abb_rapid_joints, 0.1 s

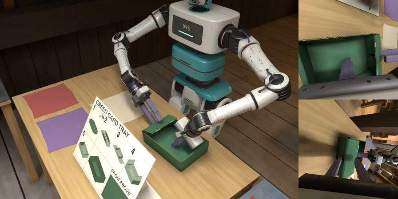R joints 61 24 -88 89 -75 34 -141, 426 127 78, -4 83 -56, -3 56 83, 52. L joints 75 66 -105 98 -69 48 20, 420 251 16, 3 -50 -87, 5 -87 50, 0. Torso joints 395. Base. Camera 1053 871 920, -50 -64 -59, -79 62 0
T_ROB_R: MoveAbsJ [61.4,24.1,-87.8,89.1,-75.2,34.4,-141.2], vmax, fine, tool0;
T_ROB_R: g_MoveTo 52.1;
T_ROB_L: MoveAbsJ [75.3,66.4,-104.9,98.3,-69.1,47.8,20.0], vmax, fine, tool0;
T_ROB_L: g_MoveTo 0.0;
Set_torso [394.9];
Set_base [0.0,0.0,0.0];

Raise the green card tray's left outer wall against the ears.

T_ROB_R: MoveAbsJ [61.1,23.9,-87.5,88.5,-74.8,34.5,-141.7], vmax, fine, tool0;
T_ROB_R: g_MoveTo 51.8;
T_ROB_L: MoveAbsJ [74.0,65.1,-105.4,97.2,-68.9,46.7,19.3], vmax, fine, tool0;
T_ROB_L: g_MoveTo 0.2;
Set_base [0.0,-0.1,0.0];
